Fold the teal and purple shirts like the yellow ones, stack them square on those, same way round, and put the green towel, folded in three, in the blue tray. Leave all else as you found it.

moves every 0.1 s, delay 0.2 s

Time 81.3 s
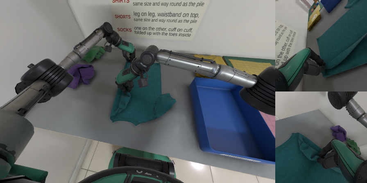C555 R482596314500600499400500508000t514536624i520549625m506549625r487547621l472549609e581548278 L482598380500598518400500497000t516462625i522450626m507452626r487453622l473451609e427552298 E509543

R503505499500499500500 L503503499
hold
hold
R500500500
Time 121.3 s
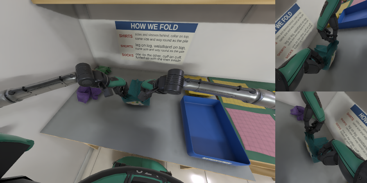C548 R509594323499600503451497587000t517545624i522558625m504558626r488553621l472554609e602546269 L476594327503600502428503431000t516453623i520438625m504441625r488445622l473443609e382549270 E509543

R506492531 L505492532
R507493532 L506493533
R506494533501500500500 L506494533501500499500
R506497532502500500500 L506496533
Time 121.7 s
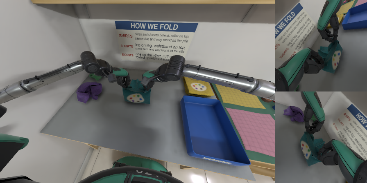C548 R511591335498600503451496587000t517545624i522558626m504558626r488553621l472554609e600544272 L478591340503600503428504431000t516453623i520438625m504441625r488445622l473443609e389552278 E509543

R506501531502501501500e491500507 L505501532502499499500
R506505530502501501500e492500506 L505505531502499499500
R506510531502501501500 L505510530502498499500
R506514531502501501500 L505514530502498498500
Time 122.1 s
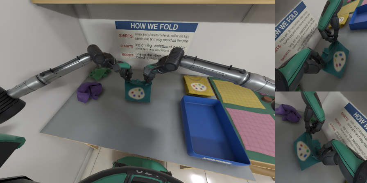C548 R514591348497600505452494587000t517545624i522558626m504558626r488553621l472554609e596544275 L481591353504600504428506431000t516453623i520438625m504441625r488445622l473443609e395555284 E509543

R506518530502502501500 L505518529
R506520529502502501500 L505520529502499499500
R505521527502501501500 L505521527502499499500
R505522525503501501500 L505522526502499499500
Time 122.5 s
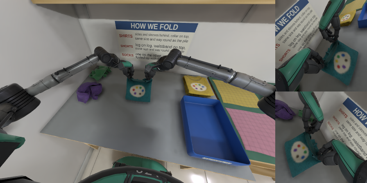C548 R516598361496600507453492588000t517545624i522558626m504558626r488553621l472554609e591547277 L483597365506600506429508430000t516453623i520438625m504441625r488445622l473443609e402558288 E509543

R505523524 L504523524502498499500
R505524522502502501500 L504524522502498499500
R504525520502502501500 L503526520
R504527519e484509505 L503527519501499498500
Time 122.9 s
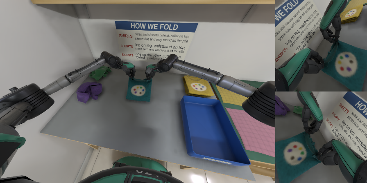C548 R518607371495599509455490589000t517545624i522558626m504558626r488553621l472554609e585551280 L485607376507599508431511428000t516453623i520438625m504441625r488445622l473443609e410562291 E509543

R504529518502501500500e482509505 L503528518502498498500
R504528518502502500500 L503528517
R502523514 L503523514
R502516511502501501500 L503517511501499500500
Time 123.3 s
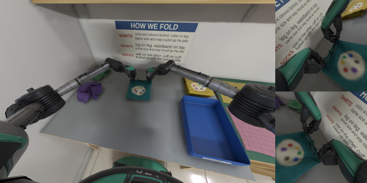C548 R519618378495599511457488589000t517545624i522558626m504558626r488553621l472554609e578555282 L486618383509599510432513427000t516453623i520438625m504441625r488445622l473443609e417565293 E509543

R501508506 L501508506
hold
hold
hold
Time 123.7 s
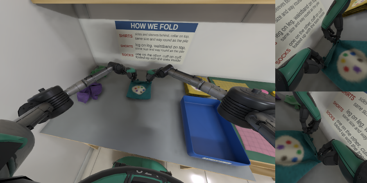C548 R520623381494599513457486589000t516545624i522558626m504558626r488553621l472554609e574558282 L486622386509599510433513427000t516452623i520438625m504441625r488445622l473443609e421567294 E509543

hold
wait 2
R500502500 L500502500
R501504501 L500504501
R501508501 L500508501
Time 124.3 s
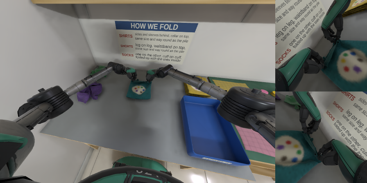C548 R520623381494599513458486589000t516545624i522558626m504558626r488553621l472554609e574558282 L486622386509599511433514427000t516452623i520438625m504441625r488445622l473443609e421567294 E509543

R501509502 L500510502
R501511502 L500511502
R501511502 L500510502
R501509501 L500508502
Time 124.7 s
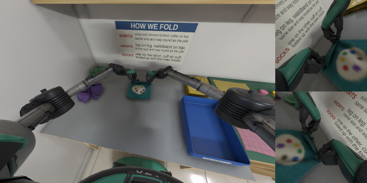C548 R520626382494599513457486589000t516545624i522558626m504558626r488553621l472554609e572559282 L486626387509599510433514427000t516452623i520438625m504441625r488445622l473443609e423568294 E509543

R501506501 L499506501
L499503501
R501502500 L499502500
hold
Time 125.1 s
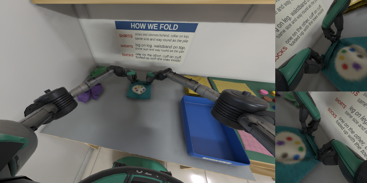C548 R520629382494599513457486589000t516545624i522558626m504558626r488553621l472554609e570560282 L486629388509599511433514427000t516452623i520438625m504441625r488445622l473443609e425569294 E509543

hold
R500501500
hold
hold
L500501500
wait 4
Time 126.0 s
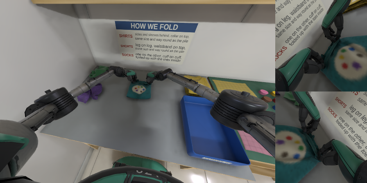C548 R521629382494599513457486589000t516545624i522558626m504558626r488553621l472554609e570561282 L486629388509599511433514427000t516452623i520438625m504441625r488445622l473443609e425569294 E509543

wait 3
Rt502525487i498485494m500492496r500502501l500502500 Lt503478488i500514495m500507497r500498500l500498500
Rt500506495i498497497m500501498r500509501l500507500 Lt501496496i501504498m500499499r500492500l499492501
Rt499484500i499509499m500510499r500513500l500514500 Lt499518501i501493500m500490500r500489500l500489501
Rt499476501i499514500m500512500r500517500l500516500 Lt499525502i501489501m500487501r500486500l499486500
Rt499473502i500515501m500513501r500511500l500509500 Lt499528502i500487501m500487501r500491500l500489499
Rt499478501i500508501m500507501r500508500l500508500 Lt500516501i500491501m500494501r500493500
Rt500491500i500502500m500502500 Lt500510500i500498500
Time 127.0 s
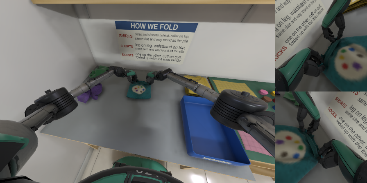C548 R521629382494599513458486589023t515530624i521569625m504568625r488568622l472569610e570561282 L486629388509599511433514427024t515470624i521431625m504431625r488432622l472429610e425569294 E509543

Rt500501500i500499500 Li500501500m500501500
Rt500505500
Rr500498500l500499500 Lt500501500
R500500501t500507499i500498500m500498500r500494500l500494500 L500500501500500499500t500496500i500501500m500501500r500505500l500505500
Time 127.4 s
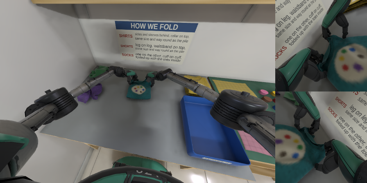C548 R521629382494599513458486589039t515518624i521573625m504572625r488573622l472575610e570561282 L486629388509599511433514427040t515482624i521427625m504427626r488427622l472425609e425569294 E509543

R500500504t501509498i500496499m500497499 L501500504t500490499i500503499m500502499l500506500
R501500508501500500500t501507499 L501500508501500499500t501486498i500506499m500503499r500505500
R502498512502500501500t500503500i500498500m500498500r500498500l500498500 L502498512502500498500t501490498m500503499
R504496513502501501500t500499501i500500501r500498500 L501495513502500498500t500496499i500502500r500503500l500502500
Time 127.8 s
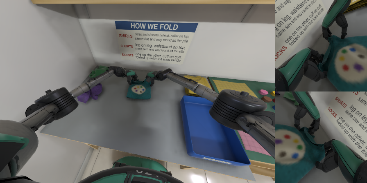C548 R521629383494599513457486589029t515526623i521570625m504570625r488568622l472570610e568561283 L486629389509599511433514427033t515477624i521429625m504429625r488431622l472430609e427569295 E509543

R503491510r500498500l500498500 L501491510t500501500m500502500r500503500l500503500
R502487506501500500500m500499500r500498500l500497500 L499487506501500500500t499503501
R502485502i500499500r500498500 L499485502t499508502i500496501m500496501r500493500l500493500e495492503
R502485499m500499500r500498500 L499484499500500501500e491492502
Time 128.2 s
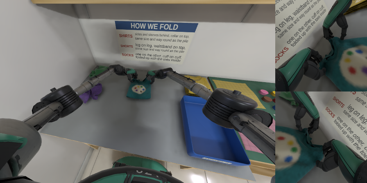C548 R522627388493599515458484589027t515526624i521569625m504569625r488565622l472568610e564560284 L487627393511599512434517427024t516471623i521432625m504432624r488435622l472432609e430567296 E509543

R500485496499500499500t500496500i500502500m500503500r500507500l501508499 L499485496e489493501
R499486493t500495500i500504500m500504500r500509500 L498487494499500501500
R499485492i500503500l500508500 L498486492i500499500
R500486490499500500500l500503500 L498486491499500501500
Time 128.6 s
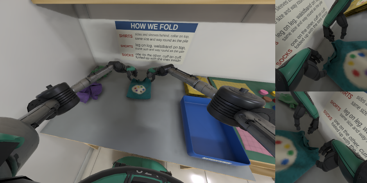C548 R522622387494599515458484589030t515525624i521570625m504570625r488567622l472570609e569557284 L486621393510599513433516427035t515478624i521428625m504428625r488428622l472425609e425564297 E509543

R499486490498500500500e515491499 L498486490
R498487491e512491499 L498487492499500501500
R499490493e509493499 L498491493
R499494495e506497499 L499494496499500500500
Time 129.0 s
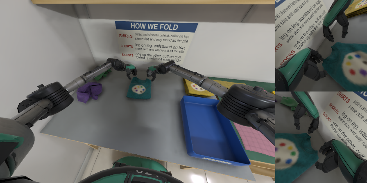C548 R522616384494599513458485590035t515522624i521572625m504572625r488573622l473575609e575554283 L485616389509599512433515427036t515478625i521428625m504428625r488427622l472425609e420563296 E509543

R500497498 L500497498
hold
hold
hold
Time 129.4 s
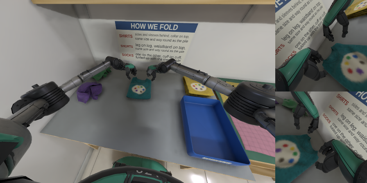C548 R522614382494599513458486590035t515522624i521572625m504572625r488573622l473575609e577553283 L485614388509599511433514427036t515478625i521428625m504428625r488427622l472425609e419563296 E509543

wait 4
L500499499
hold
hold
L500500500
R500499499t500497500i500503500m500503500r500503500l500503500 L500500499t500503500i500498500m500498500r500498500l500498500
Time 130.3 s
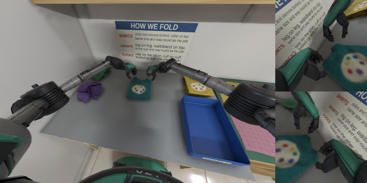C548 R522614382494599513458486590035t515522624i521572625m504572625r488573622l473575609e577553283 L485614388509599511433514427036t515478625i521428625m504428625r488427622l472425609e419563296 E509543

R499499492499500499500 L499499493i500497500m500497500r500497500l500497500
R499497484499499499500 L497497484499501501500
R498496472 L494496473
R496494464499498500500 L493494465499501501500
R496495460498498499500 L492495462499502501500
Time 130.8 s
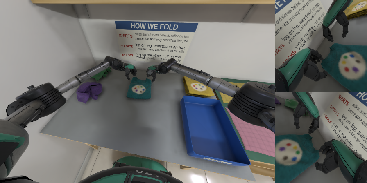C548 R521613376495599512457487589041t515519624i521575625m504575625r487576622l473578609e582553280 L484613382508599510432513427041t515481625i521425626m504425625r487424622l472422609e414563293 E509543

R495496462498498499500 L492495463499502501500
R495501464498498499500e519498489 L493500464498502501500
R495506466498498500500e516499490 L493505465498502501500
R496514468498498500500 L494514467498502501500
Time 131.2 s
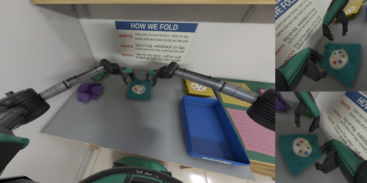C548 R519612361496599511455489588041t515519624i521575625m504575625r487576622l473578609e592553275 L481611367507599509431511429041t515481625i521425626m504425625r487424622l472422609e402563286 E509543

R496521471498497500500 L494521469498502501500
R496521476498498499500 L496521475499502501500
R497515483 L497515482499502500500
R498508491499499500500 L498508491
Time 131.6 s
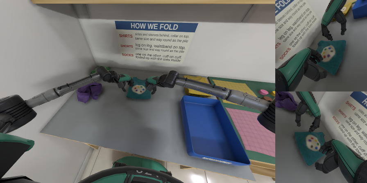C548 R518618350496600508452491587041t515519624i521575625m504575625r487576622l473578609e596555271 L479618354506600507429509430041t515481625i521425626m504425625r487424622l472422609e396563280 E509543

R499503497
L500500500
hold
hold
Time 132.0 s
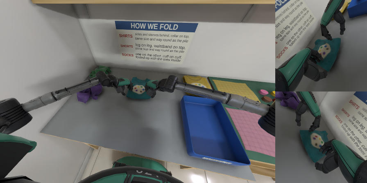C548 R517620347496600507451491587041t515519624i521575625m504575625r487576622l473578609e597556270 L478620352506600506428509431041t515481625i521425626m504425625r487424622l472422609e395564278 E509543

R500499500 L500499500
Re501501501 Le499499502
R500498500e503504502 L500498500e497502503
Re504507502 Le496506503
Re505510503 Le496510503
Re506511504 Le495512503
